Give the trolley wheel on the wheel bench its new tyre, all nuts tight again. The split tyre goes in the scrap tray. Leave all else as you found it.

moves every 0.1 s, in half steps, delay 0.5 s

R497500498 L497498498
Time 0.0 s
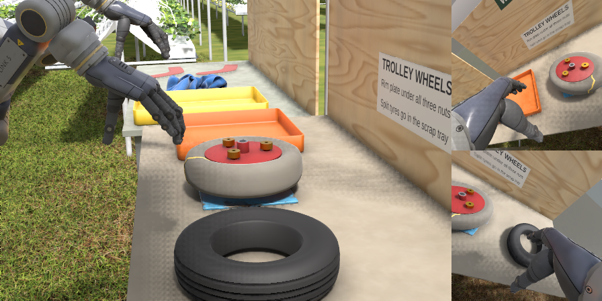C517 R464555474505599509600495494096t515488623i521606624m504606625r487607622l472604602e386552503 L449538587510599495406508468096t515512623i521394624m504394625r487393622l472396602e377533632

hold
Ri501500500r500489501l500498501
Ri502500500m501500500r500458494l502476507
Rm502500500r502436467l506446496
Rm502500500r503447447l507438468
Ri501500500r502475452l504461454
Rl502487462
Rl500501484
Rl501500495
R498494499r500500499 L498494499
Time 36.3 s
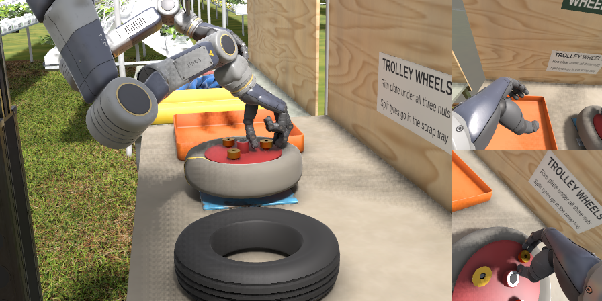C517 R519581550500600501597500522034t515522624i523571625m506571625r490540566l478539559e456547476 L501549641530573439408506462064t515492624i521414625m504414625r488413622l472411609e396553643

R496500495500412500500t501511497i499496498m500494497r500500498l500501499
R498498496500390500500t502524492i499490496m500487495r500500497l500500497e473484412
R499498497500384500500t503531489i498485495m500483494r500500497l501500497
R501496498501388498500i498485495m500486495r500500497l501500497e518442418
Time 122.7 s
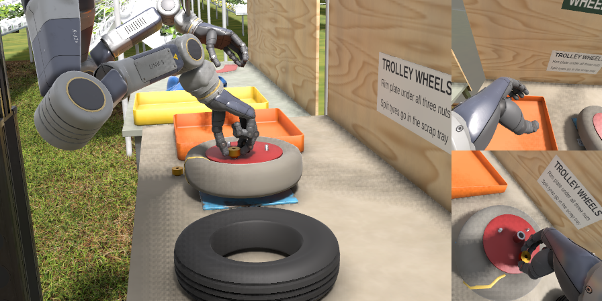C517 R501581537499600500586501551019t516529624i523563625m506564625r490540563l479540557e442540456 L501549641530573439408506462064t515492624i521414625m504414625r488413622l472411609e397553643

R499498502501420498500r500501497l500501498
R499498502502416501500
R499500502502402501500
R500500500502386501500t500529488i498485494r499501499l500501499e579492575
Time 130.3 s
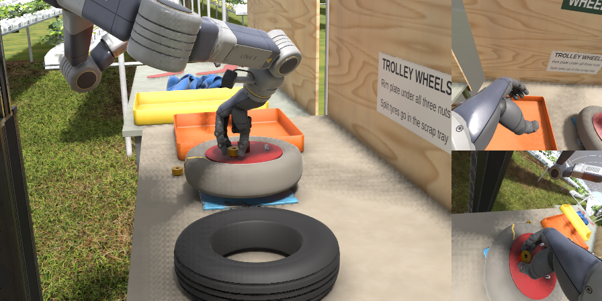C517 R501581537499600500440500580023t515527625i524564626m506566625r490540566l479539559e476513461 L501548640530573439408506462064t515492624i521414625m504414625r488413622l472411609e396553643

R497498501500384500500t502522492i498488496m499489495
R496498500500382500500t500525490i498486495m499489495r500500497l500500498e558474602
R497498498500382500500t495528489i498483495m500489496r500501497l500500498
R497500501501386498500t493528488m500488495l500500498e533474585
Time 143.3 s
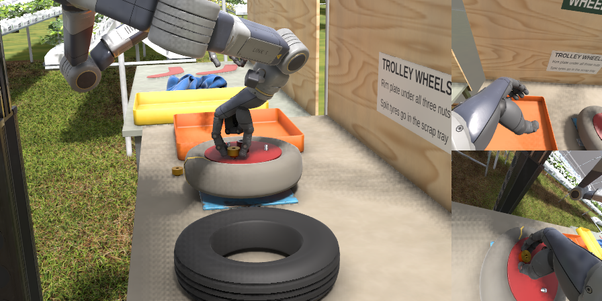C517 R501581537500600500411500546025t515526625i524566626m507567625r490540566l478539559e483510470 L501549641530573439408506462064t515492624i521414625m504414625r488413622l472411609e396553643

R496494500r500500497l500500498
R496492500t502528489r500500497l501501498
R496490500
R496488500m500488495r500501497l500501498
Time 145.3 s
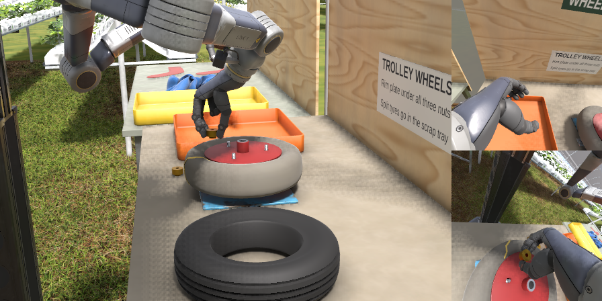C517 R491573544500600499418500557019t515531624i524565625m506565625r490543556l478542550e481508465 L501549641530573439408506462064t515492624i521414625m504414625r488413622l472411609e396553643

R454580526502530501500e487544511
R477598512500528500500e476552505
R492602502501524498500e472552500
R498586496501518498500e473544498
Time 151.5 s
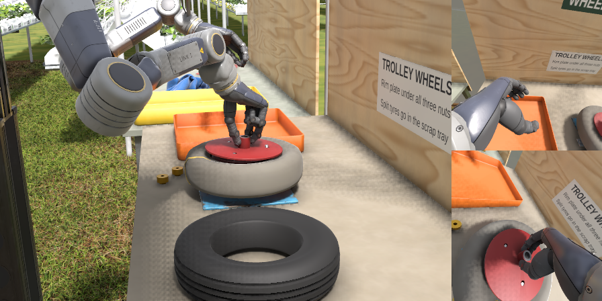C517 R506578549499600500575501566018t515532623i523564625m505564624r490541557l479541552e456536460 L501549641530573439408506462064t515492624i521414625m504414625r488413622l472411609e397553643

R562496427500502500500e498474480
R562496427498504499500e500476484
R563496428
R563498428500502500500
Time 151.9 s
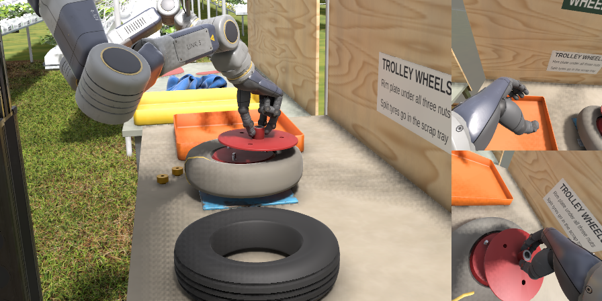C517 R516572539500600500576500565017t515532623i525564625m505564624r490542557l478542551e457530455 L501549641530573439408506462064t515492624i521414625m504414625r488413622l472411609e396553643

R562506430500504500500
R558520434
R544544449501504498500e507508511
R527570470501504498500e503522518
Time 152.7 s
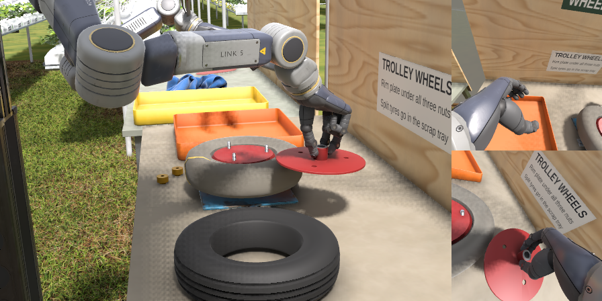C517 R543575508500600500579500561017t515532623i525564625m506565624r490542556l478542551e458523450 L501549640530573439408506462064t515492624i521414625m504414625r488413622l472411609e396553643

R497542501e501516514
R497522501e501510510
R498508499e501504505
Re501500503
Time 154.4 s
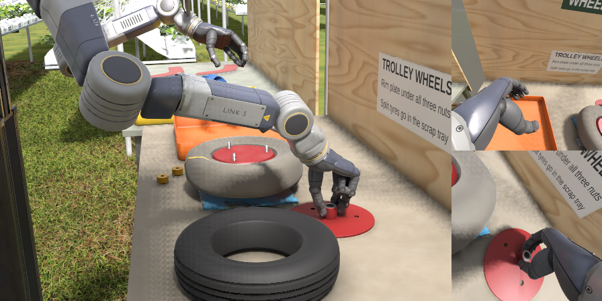C517 R546603505501600500581499559018t517531623i523564625m506564624r490543556l478542551e457533458 L501549640530573439408506462064t515492624i521414625m504414625r488413622l472411609e389544654

Le498420543
Rt502535483i498481493m499484493 Le505420538
L498500499e508430530
Le507462516
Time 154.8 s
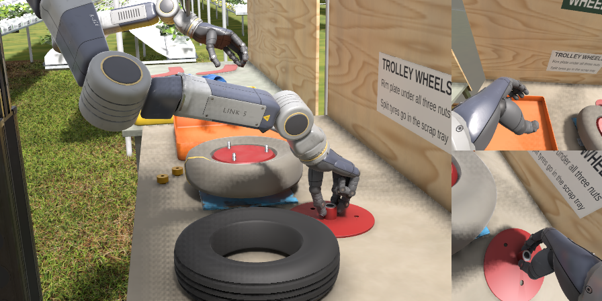C517 R546603505501600500581499559018t517531623i523564625m506564624r490543556l478542551e457533458 L501549641530573439408506462064t515492624i521414625m504414625r488413622l472411609e384530666

hold
hold
R497500498500502500500t502529488i498485495m500487495 L497502489498496503500
R498500499500506500500t500511496i499494498m500495498 L498504480496492507500
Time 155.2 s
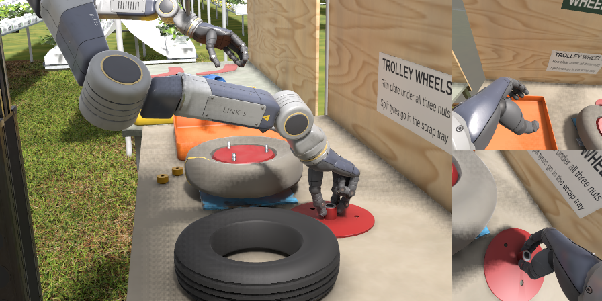C517 R546603505501600500581499559018t517531623i523564625m506564624r490543556l478542551e457533458 L501548640530573439408506462064t515492624i521414625m504414625r488413622l472411609e384512675

R498498499502508501500t500499500i500501500m500501500 L497506473495490509500
R498494499500506500500t500498500i500502500m500502500 L498508468494488510500
R498480499500504500500t501497500i500503500m500503500 L497512459492486514500
R498462499502504501500t501500500i500501500m500501500 L497516450490482517500e528540496
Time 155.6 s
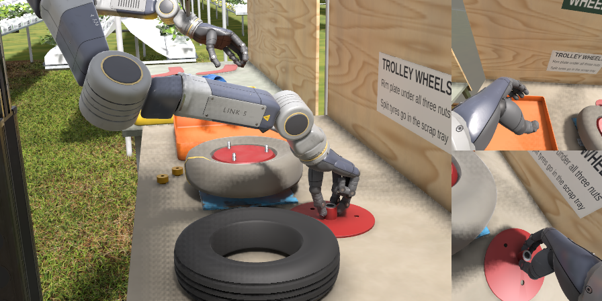C517 R546603505501600500581500559017t516532623i524564625m505564624r490543556l478542551e457533458 L501549640530573439408506461064t515492624i521414625m504414625r488413622l472411609e384507677

R498442499504510505500t500494500i500505500m500504500r500499501l500500501 L499516443489478519500e536554491
R499426497509520508500t500493501i500506501m501507501r500498503l500498503 L498518441488476521500e543562486
R500410496513534513500t499485501i500515501m501515501r500499503l501497504e506468478 L499520439487476522500e551562484
R498400496518544517500t500494501i499505501m501506501r500498506l500499504e508466479 L498520436487474522500e560558482
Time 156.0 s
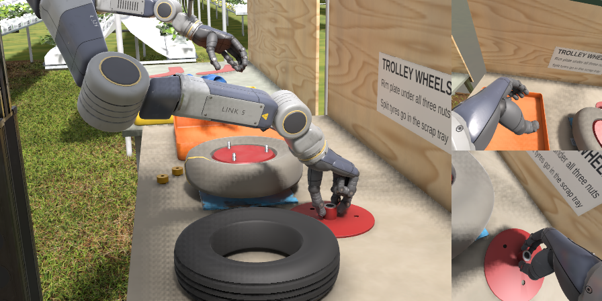C517 R546602505501600500584500555022t515529624i524566625m505566624r490543556l478542551e456533458 L501551634530573438411497454064t515492624i521414625m504414625r488413622l472411609e387506678

R489408498519550518500t500489500i499510500m501510500r500499505l500500502e503474483 L498520433487474522500e566552479
R478424501521552519500t500497500i500501499m501501500r500500504l500500502e494486487 L498520433487474522500e571548475
R466448506523554520500t500491500i500508499m501508500r500500502e485500491 L497520435486474524500e573544471
R456470507524556521500m500505500r500500502l500500502e478514494 L497522435486474524500e573542467
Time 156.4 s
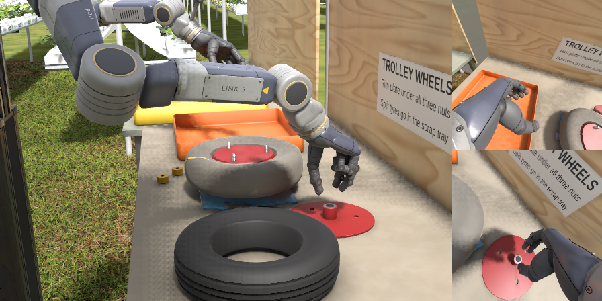C517 R546589505496600505589501545034t516523624i524572625m505572625r490542558l478541553e456530454 L501555622529571436422480441064t515492624i521414625m504414625r488413622l472411609e393517676

R448488509524556521500r500500502e469526498 L498522436487474522500e572540461
R442498512524556521500r500500502l500500502e463532504 L498522436487476522500e569536457
R439502513523554520500e461536507 L497522438488478521500e561530457
R437504512523554520500e458538512 L497524442489478519500e552526456
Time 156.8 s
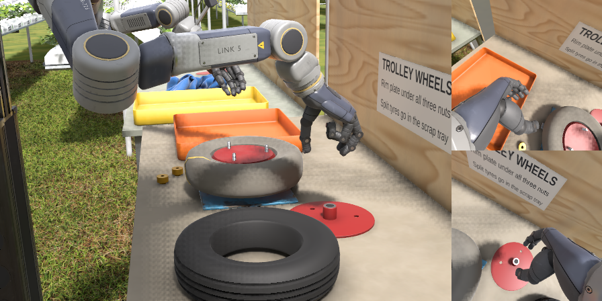C517 R544572506489597520599508514053t515513624i524581626m506581625r490540563l478540556e456525450 L501559609530570435437463432064t515492624i521414625m504414625r488413622l472411609e407529671

R437506512524556521500l501499501e456540516 L498524448487480518500e542524457
R436506513524556521500 L497526454488482516500e532520461
R436506513522554522500 L498532468494488510500
R436506513522554522500 L499536483497494505500
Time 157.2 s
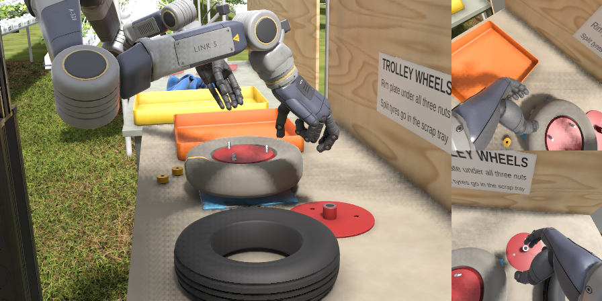C517 R533568508488590543594524476063t515508625i524586625m506586625r490541566l478540558e449530449 L501564595530568434459446426064t515492624i521414625m504414625r488413622l472411609e422538663

R438514514523552520500 L497538489498496503500
R442526515519548518500e444542543 L498538492
R460542513513532513500e450530538 L498540492
R478556513508516507500e459522529 L499540495
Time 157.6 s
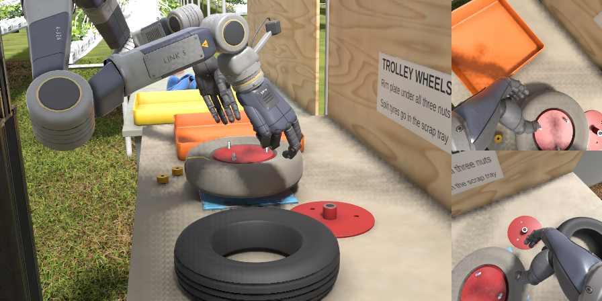C517 R518569512499577563568547444064t515507625i524586625m506586625r490540566l479539560e438539453 L501570582531567432480435427064t515492624i521414625m504414625r488413622l472411609e431543653

R490564508502506504500e471514522 L499536497
R497564505e477508515 L498530499
R497552505500500500500e485504510 L498526499
R497538505t500504500i500495500m500496500 L499522497t500495500i500504500m500504500r500504500l501502500
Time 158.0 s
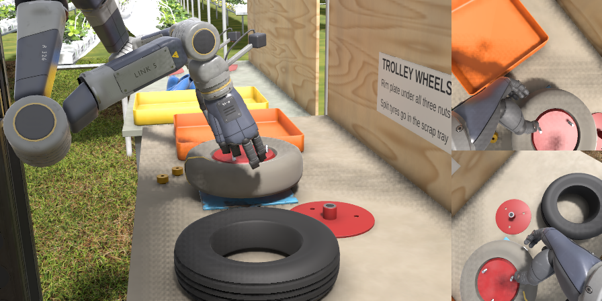C517 R507573515515568572537564432064t515507625i524586625m506586625r490540566l479539560e426549462 L501579580531567433483434427064t515492624i521414625m504414625r488413622l472411609e430546650

R496520507t500511500i500488500m500488500 L498512492t500488500i500512500m500512500r500512500l501510500
R496508511t500506500 L498504487t500498500i500503500m500504500r500506500l500506500
R497504512t500514499i500496500m500496499r500500499l500500499 L500502488t501484498i500507499m500503499r500505500l500505499
R497504512t502535492i499488498m500491496r500500497l500500498 L500502484t501479497i500508499m500502499
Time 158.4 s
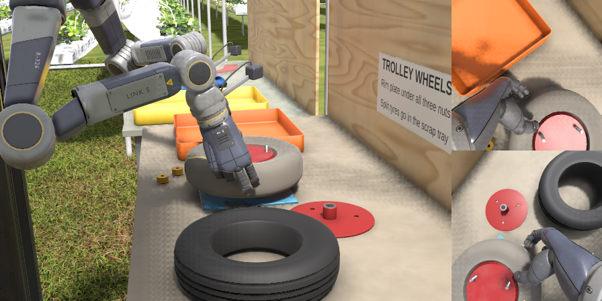C517 R505586517517566573532566432064t515507625i524586625m506586625r490540566l479539560e418552467 L501587579531567432483434427064t515492624i521414625m504414625r488413622l472411609e428548649

R497504517t504555479i498476494m499480492l501500497 L500502484t501485498i500508499r500503500l500503500
R497506517t505557475i497471492m499475490r500500497 L501504482t500490499i500509500m500506500
Rt505559472i497464489m499468488r500500497l501501497 Li500511500
Rm499467487r500500497 L500506484
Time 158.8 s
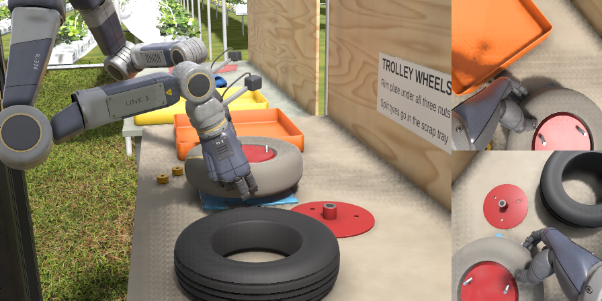C517 R505590519517566573532566432052t516510625i524578625m506576625r490540566l479539560e417553468 L501589578532567433483434427053t515487625i521419626m504420625r488421622l473419610e427549647

Ri497466491m500470489r500500497l500500498
Rt504553477i497470492m500474490r500500497l500500498
Rt503546483i497474494m501478493l500500498 L500504484
R500500516t501538488i498478496m501481495r500501497l500501498 L500496484e506498501
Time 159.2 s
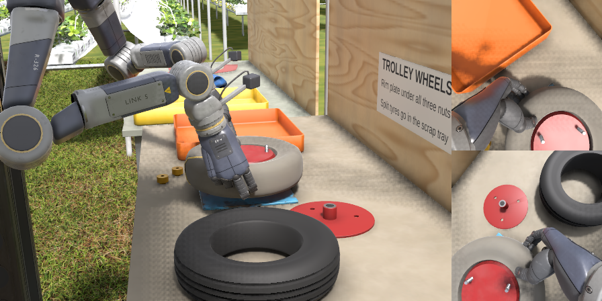C517 R505590520518567572532565431049t517515624i524580625m506579625r490540563l479539557e417553469 L501589577532568434484435426050t515483624i521417625m504417625r488423622l473422609e429549646

R498490515t500531492i498483497m501485496l500501498 L500486484e511496502
R498476515t499521496i499486498m502489497r499501497l500501498 L500472484t500496499i499508499m501505499e512494500
R498458515t499510499i499490499m501492498l500501498 L499456486t500498499i499508499e515492502
R497434512t501513498i499485498m501486496r499501498 L498436487t500499500m501507499e524488503
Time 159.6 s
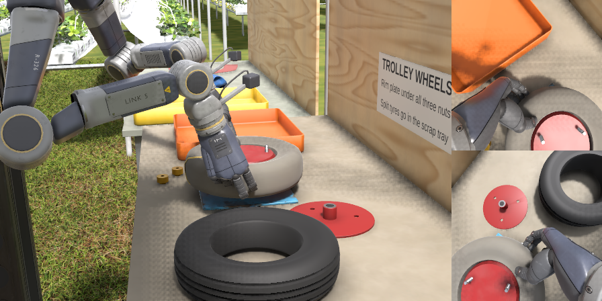C517 R505589520519568571531565431048t518516624i524579625m504578625r491540559l479539554e417553469 L501589577532568434484435425050t515483624i521417626m504418625r488423622l473422610e429549646

R499418513t505519496i499480497m501481495r500502500l500501500 L500422488495502497500i501507500m501506499e531484502
R498416515t502509498i499483498m501484496r500501502l500500502 L498416487e538480502
R499418521t502504500i499488499m500488498r500500503l501499503 L498416492r500501500e537480504
R506430545505490499500t501494501i500493500m500493499r500499504l501499503 L498428515495498497500t501499500r500501500e517484510
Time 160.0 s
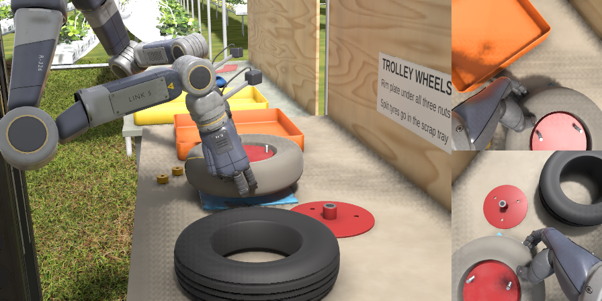C517 R505587520517568571530565430048t514519624i524582625m505582626r490541556l479541551e418554469 L501586576531569434485435425050t515480624i520415625m503415626r487422622l473422610e431548646

R515448572505484499500t501493501i500494500m500494499r500499504l501499503 L496448542495492497500e490490520
R522470597504480498500l500499503 L494472564495488497500e462500524
R525486610503478499500t498499500i500493499m500495499r500499502 L492488577495484497500e444506525
R527494616504476500500 L491496581497482498500e437506523
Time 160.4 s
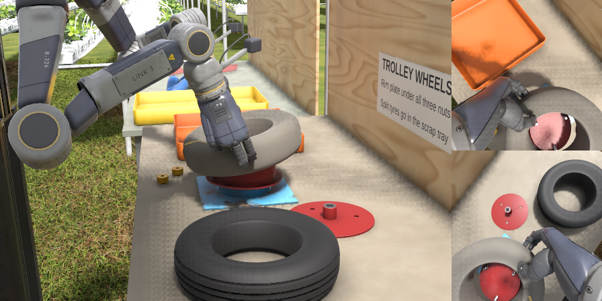C517 R505571519518568571530565430036t516528623i524579625m506579625r490542557l478541552e424553468 L501570576532568434485435425051t515480624i520415625m504412625r487421622l473422610e437545647

R527496616505476499500r500500501l501500501 L491498581497482498500e440504518
R527498616505476499500r500500501 L494498580497484498500e442504515
R527498616504478500500r500500501 L495498579497484498500e447502511
R527496616504478500500 L496498577497482498500e453500509
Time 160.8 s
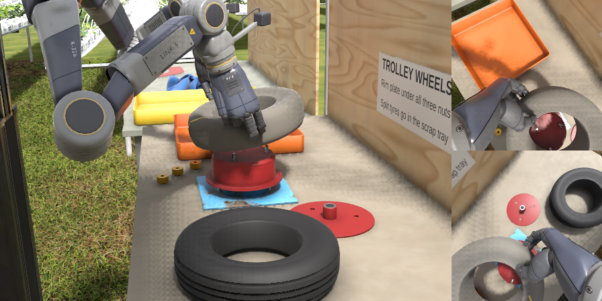C517 R510563533511568572537565433044t517521624i524581626m506580625r490541561l479540555e442548466 L501562589538568437491435425051t516479624i521415625m504412625r487421622l473422610e435543652

R526494618505476499500 L496498577497482498500e458500508
R526494618505476499500 L496498577497482498500e464498506
R523494618504478500500 L499498576497482498500e467498504
R523494618504478500500 L499498576498482496500e475496504
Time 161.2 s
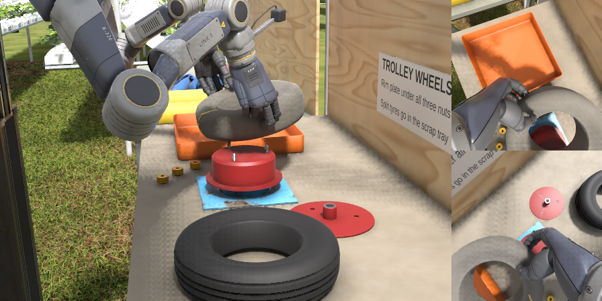C517 R517563555499568573546565440044t515522624i524582625m506582625r490541562l479539557e461542474 L501562609547568443502435424050t516479624i521415625m504412625r487421622l473422610e422543657

R521494617505478499500 L500496574499484497500e478496506
R519494609505480499500 L501496566499484497500e485494505
R514492594503482499500 L502496552498486496500e491494504
R507492571504486500500 L502496536498490496500
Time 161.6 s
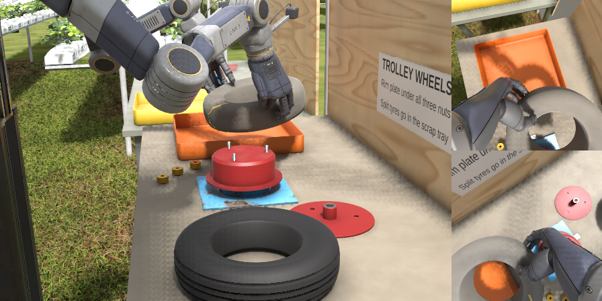C517 R525564578488568573554566448044t515522624i524582625m506582625r490541563l479539557e476534488 L500562628555568450514434426050t516479624i521415625m504412625r487421622l473422610e412543659

R500492551505490499500 L502496520499494497500
R493492531 L502494504
R488490516504496500500
hold
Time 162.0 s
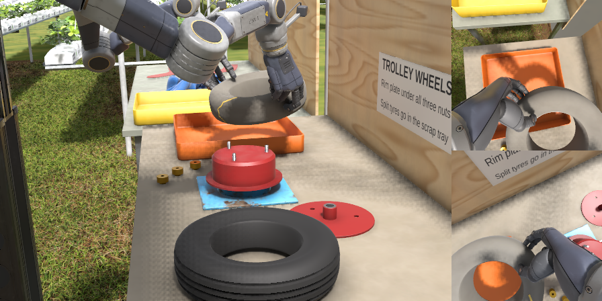C517 R532564599479568570561566455044t515522624i524582625m506582625r490541563l479539557e485525506 L500563646561568459524435428050t516479624i521415625m504412625r487421622l473422610e406542660

hold
hold
hold
hold
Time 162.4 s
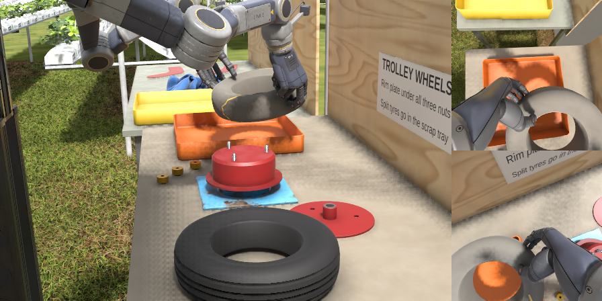C517 R534564607476568569563565458044t515522624i524582625m506581625r490541563l479539557e486521516 L500563652563568462527435429050t516479624i521415625m504412625r487421622l473422610e405542660

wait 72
B500500502
B500499505
B500498508
B501498511
B501498513
L503496488 B500498514
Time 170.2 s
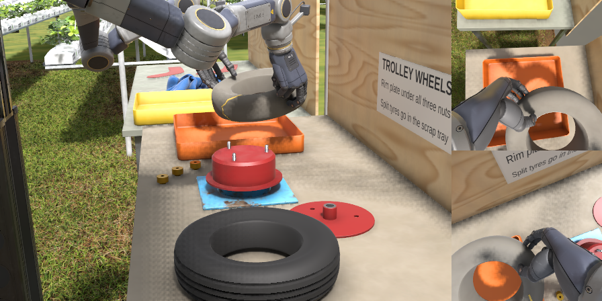C517 R534564607476568569563565458044t515522624i524582625m506581625r490541563l479539557e486521516 L500563652563568462527435429050t516479624i521415625m504412625r487421622l473422610e405541660

B500498515
R487490511 B501498516
B501497516
B500497516
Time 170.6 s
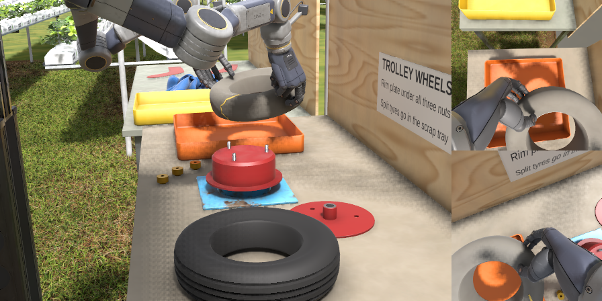C517 R533564609474568569564565460044t515522624i524582625m506581625r490541563l479539557e487521517 L498563654564568463529435430050t516479624i521415625m504412625r487421622l473422610e402541660

B500497516
B501497515
B501498514
B500498512
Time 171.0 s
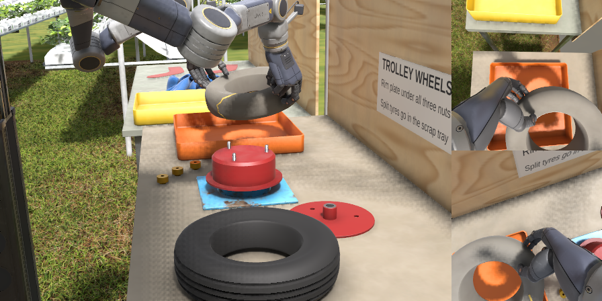C517 R531564615471568567566565463044t515522624i524582625m506581625r490541563l479539557e489520521 L494563658566568466532435431050t516479624i521415625m504412625r487421622l473422610e398542659

B500498510
B500499508
B501500506
hold
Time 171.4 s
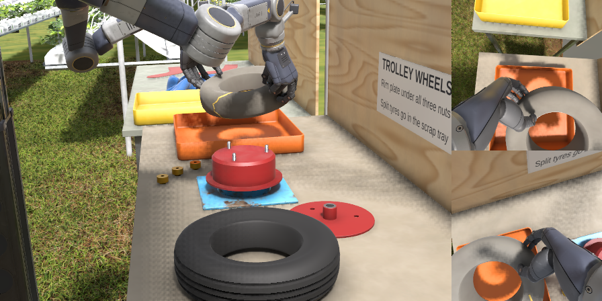C517 R528564619468568566567565466044t515522624i524582625m506581625r490541563l479539557e491520524 L490563661567568469535435433050t516479624i521415625m504412625r487421622l473422610e393542658

B500499502
B500499505
B500498509
B500498512
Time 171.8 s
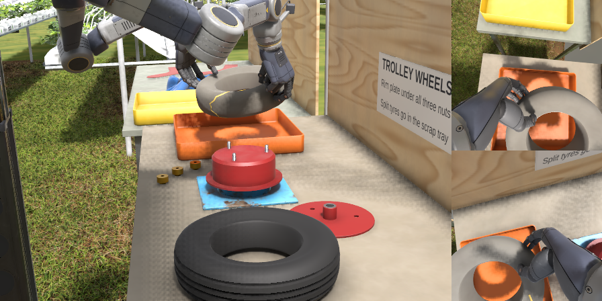C517 R526564623466568565569565468044t515522624i524582625m506581625r490541563l479539557e492520527 L486563663568568472538435434050t516479624i521415625m504412625r487421622l473422610e390542657

B500498514
B501498513
B501498510
B500499505
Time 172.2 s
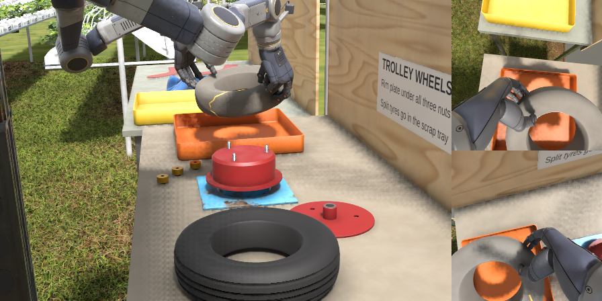C517 R526564625465568564569565469044t515522624i524582625m506581625r490541563l479539557e493520528 L485563664568568472538435435050t516479624i521415625m504412625r487421622l473422610e389542657

hold
hold
hold
hold
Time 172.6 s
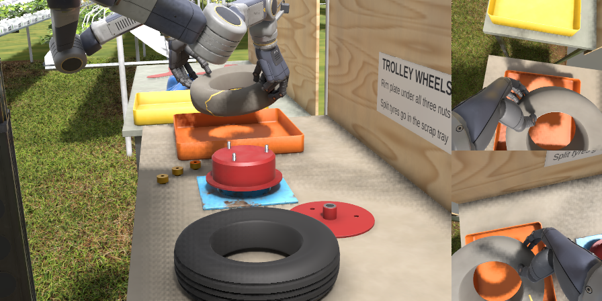C517 R523564629463568563570565472044t515522624i524582625m506581625r490541563l479539557e494520531 L481563667569568475541435436050t516479624i521415625m504412625r487421622l473422610e385542656

hold
hold
hold
hold
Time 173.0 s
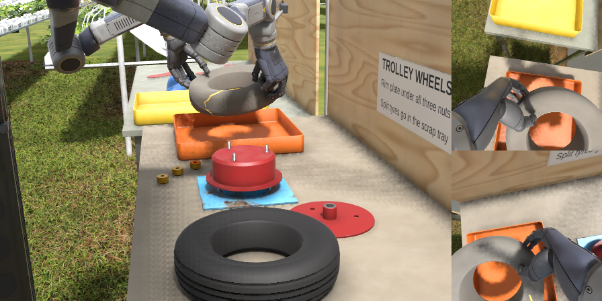C517 R522564630462568563570565472044t515522624i524582625m506581625r490541563l479539557e494520531 L480563667570568476541435436050t516479624i521415625m504412625r487421622l473422610e384542655

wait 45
R483504506 L503508488
R482518508 L500522488
R480536507 L500540488
R478550506 L498552487
R480558507 L500560488e486520469
R483558506 L502562489e489516472
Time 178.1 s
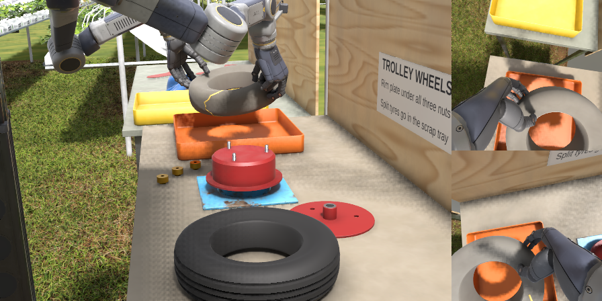C517 R522564630462568563570565472044t515522624i524582625m506581625r490541563l479539557e494520531 L480563667570568476541435436050t516479624i521415625m504412625r487421622l473422610e384542655

R484552507 L504556489e494514475
R486542508 L504544489i500507500
R486530508 L504534489
R486522508 L505526487
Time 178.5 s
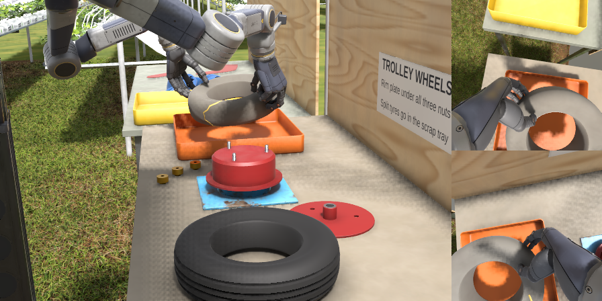C517 R521573630462568563570565472044t515522624i524582625m506581625r490541563l479539557e492524531 L479571667570568476541435436050t516479624i521415625m504413625r487421622l473422610e382546650

R486520508 L505524487
R486522508 L504524489
R486520508 L504522489r500501500
R485516505 L507516488498502496500
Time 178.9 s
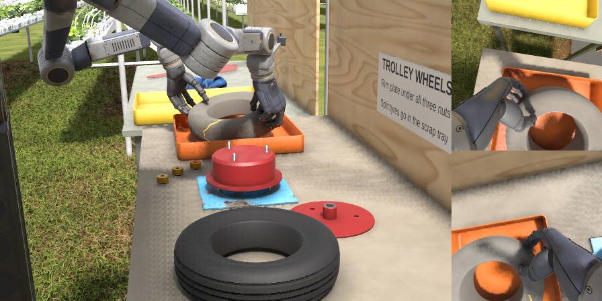C517 R521586629462568563570565472044t515522624i524582625m506581625r490541563l479539557e489528532 L478584667570568476541435436050t516479624i521415625m504413625r487421622l473422610e379548644

R483514506 L508512486m500507500r500501500
Ri499496500m500499501 Lr500501500
Ri499497500
R483510509 Lr500501500
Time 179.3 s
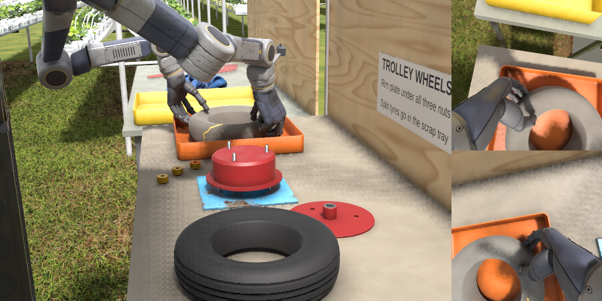C517 R521592630462568563571565473043t515522624i524581625m506580625r490541563l479539557e487530533 L478591667569568476541435436050t516479624i521415626m504413625r487421622l473422610e379550641

Lr500501500
hold
Lr500501500
R483508506t499502500i500499500 L508504486t500502500i499502500m500503501r500499500l500498500
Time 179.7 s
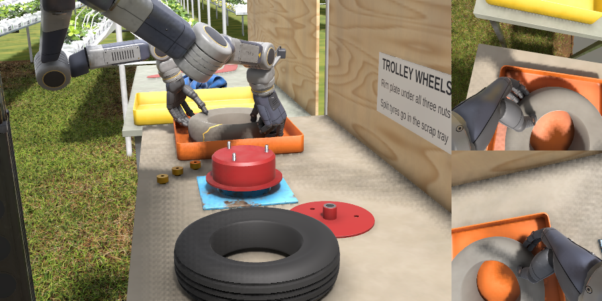C517 R521593629462567564571565473042t516519624i524577625m506576624r490541563l479539557e487530534 L477592668570568477541435436047t516479624i521418625m504417624r487423622l473422610e379550640

R486506503t500499500i500501500m500501500 L506502490t499508500i500498500m500499501r500494500l500494500
R490504501t500498500i500502500m500502500 L503500490t499513500i500495500m500496501r500490500l500489500
R494502499t500497500i500503500m500503500 L500498493t499512500i500494500m500495501r500490500l501493500e494496506
R498498496t499496500i500504500m500504500 L497494498t500508500i499495500e494494506
R500494496t499490500i500509500m500508501r500500501l500500501 L493492503l500499499
R500478496t498489500i499507500r500500502l500500502 L492478502i500499500
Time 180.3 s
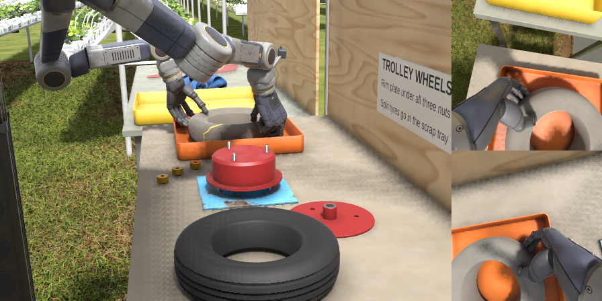C517 R521593629462567564571565473043t516519624i524578625m506576624r490541563l479539557e487530534 L477592668570568476541435436047t516480624i521419625m504417624r487423622l472421610e379551640

R499458495t498497500i499500500m500501501e515486490 L494458499i500501500m500501500
R500434496t499498500i499500500m500502500r500500502 L496436500
R501418494m500501500l500500501 L497418501t500499500r500501500e508480537
R503408495 L496410500i500501500l499497499e510474546
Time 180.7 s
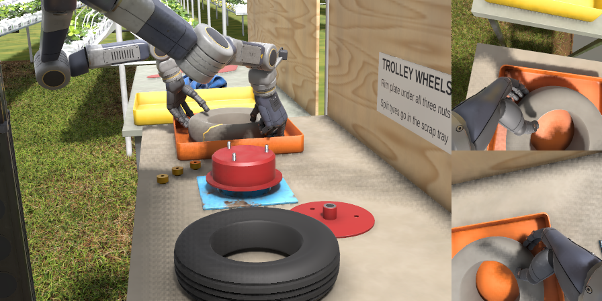C517 R521593629461567563570566474050t517515624i524581625m507579624r490541563l479539557e487530534 L477592667570567475540434437065t515492624i521413625m504413625r487413622l473414610e378550641

R500406496 L496408500e514472548
R500418496 L496420500e516474540
R500440496 L496440500e514478531
R499464497 L498464499e509486520
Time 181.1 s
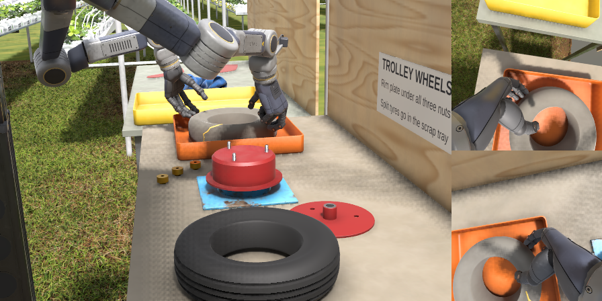C517 R522585629461567563570566474061t515508624i524585625m507584625r490541565l479539559e490528531 L476584668570566474540434437066t515494624i521412625m504413625r487412622l473414610e377548643

hold
hold
hold
hold
